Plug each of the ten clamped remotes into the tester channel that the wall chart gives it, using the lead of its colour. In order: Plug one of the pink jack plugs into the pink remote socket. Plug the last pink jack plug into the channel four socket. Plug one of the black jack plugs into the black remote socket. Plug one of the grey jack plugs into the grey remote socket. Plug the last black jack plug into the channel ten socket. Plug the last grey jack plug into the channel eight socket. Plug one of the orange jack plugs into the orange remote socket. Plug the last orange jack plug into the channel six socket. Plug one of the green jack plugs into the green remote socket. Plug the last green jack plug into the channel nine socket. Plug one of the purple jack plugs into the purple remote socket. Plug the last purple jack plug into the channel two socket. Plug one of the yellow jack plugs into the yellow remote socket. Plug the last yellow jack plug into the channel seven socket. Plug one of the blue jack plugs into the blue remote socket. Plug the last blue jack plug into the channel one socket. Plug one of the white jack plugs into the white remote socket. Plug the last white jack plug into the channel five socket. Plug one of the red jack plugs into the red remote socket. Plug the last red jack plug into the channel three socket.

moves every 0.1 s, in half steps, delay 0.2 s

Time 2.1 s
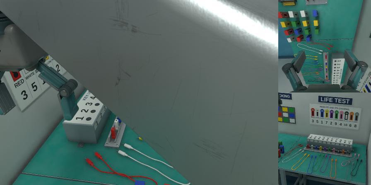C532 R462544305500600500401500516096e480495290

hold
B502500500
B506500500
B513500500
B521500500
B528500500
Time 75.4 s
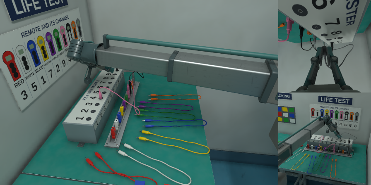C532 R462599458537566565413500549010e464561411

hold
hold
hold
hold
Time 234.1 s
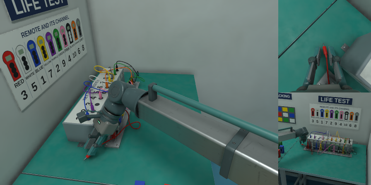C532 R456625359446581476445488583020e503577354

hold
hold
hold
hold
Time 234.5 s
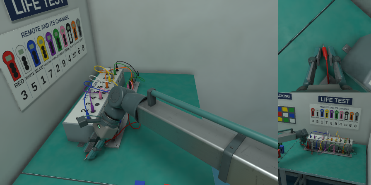C532 R455629358445580476445487583020e503581354

R500500500500500500479
hold
hold
hold
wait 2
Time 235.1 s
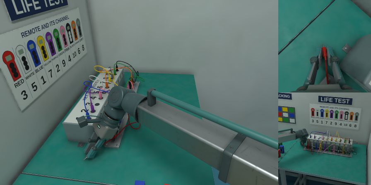C532 R455629358445580476445487583011e503581354

hold
hold
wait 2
R504478499
R507452500502500496500
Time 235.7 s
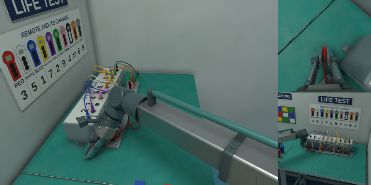C532 R455629358445580476445487583010e503581354

R510418500506500485500
R512396499514500472500
R512376499524492456500
R512368503534480446500
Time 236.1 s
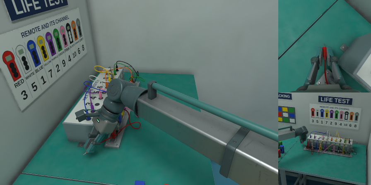C532 R456620358449583478445488582010e503575353

R511372514542460443500
R511384527547444444500
R513406543550430450500
R513428553552422455500
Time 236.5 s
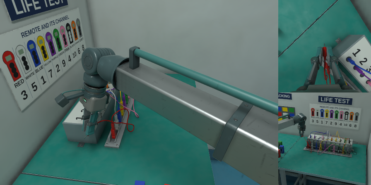C532 R458600359476597491431490572010e491550348

R512450561553418464500
R511464567557416472500
R512476571557414482500
R512484571557412489500
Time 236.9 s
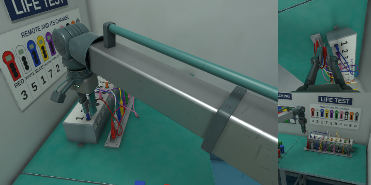C532 R460588368499599515406494533010e480536344

R513492576553410497500
R513496583549410505500
R510502596540408510500
R505508605529408511500
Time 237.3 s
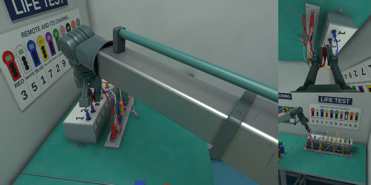C532 R462585380490590543402498482010e484537340

R488526600516414508500
R474544585508426504500
R471560557504446502500
R477566533503468500500
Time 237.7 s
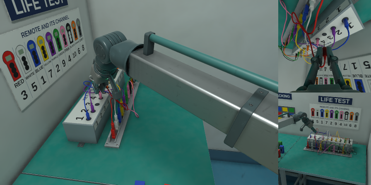C532 R462588396463582544423499437010e499543351

R486560511500484500500
R492550503
R496532501
hold
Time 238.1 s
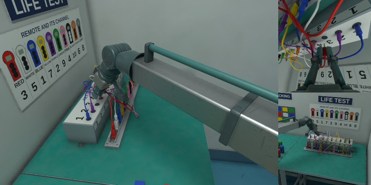C532 R458598402455581537436500423010e501553362

hold
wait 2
R500502500
R498504501
R498508501
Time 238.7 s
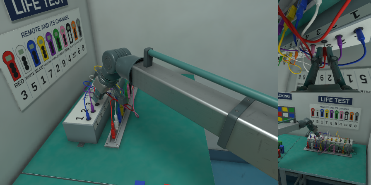C532 R458601402455581537437499423010e500556363

R498512501
R500514500
R500514500
R500512500
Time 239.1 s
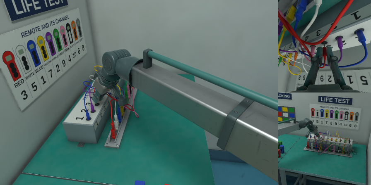C532 R457602402455581537437499423010e500557363

R500514500
R500516500
R500520500
R500518500
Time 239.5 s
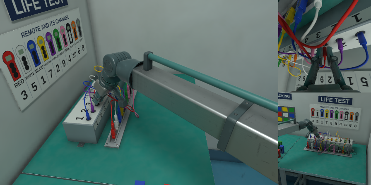C532 R457604402454581537437499423010e500559363

R500522500
R498524501
R498528501
R498528501
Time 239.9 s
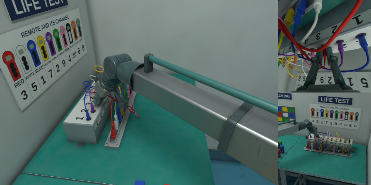C532 R457605402454580538437500423010e500560362

hold
hold
R498510501498500497500
R498502501498500497510
R498500501498500497509
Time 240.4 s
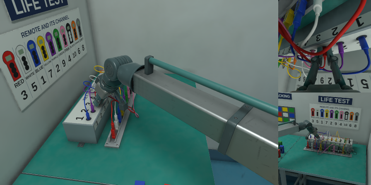C532 R458606402453580538437500423010e501562362

hold
hold
R502494499
R508480494
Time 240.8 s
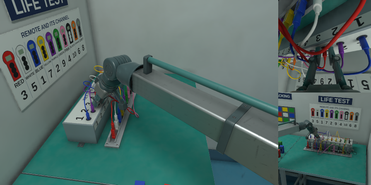C532 R457606402454581537437500423020e500561362

R516456488
R521432484
R519414485
R514408489
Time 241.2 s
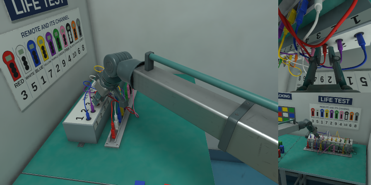C532 R459602401455581537437500423020e501558362

R511406491
R508418494
R504436495
R503462498
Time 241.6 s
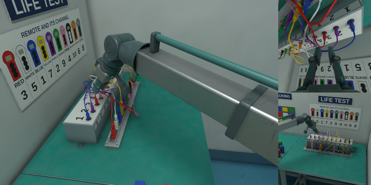C532 R461587399455581537437500423020e504546360

hold
R500494500
hold
hold
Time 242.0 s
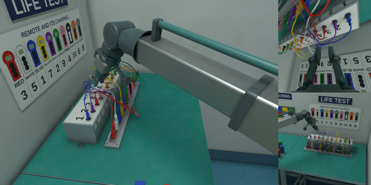C532 R462580399455581537437500423020e504538359

R522500499500500500530
R549498498
R588498496
R615496495
R636498494
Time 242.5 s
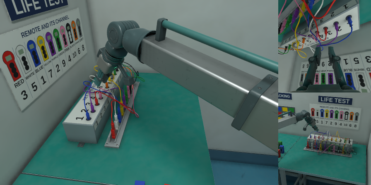C532 R466580398455581537436500423020e507538359

R649498494
R654498493
R654498493
R643498496
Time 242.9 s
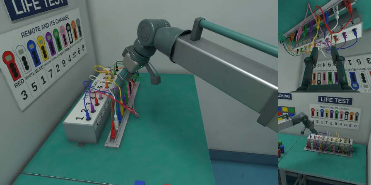C532 R488580398454581537437500423041e526538357

R628498496
R599498497
R573498497
R542498498
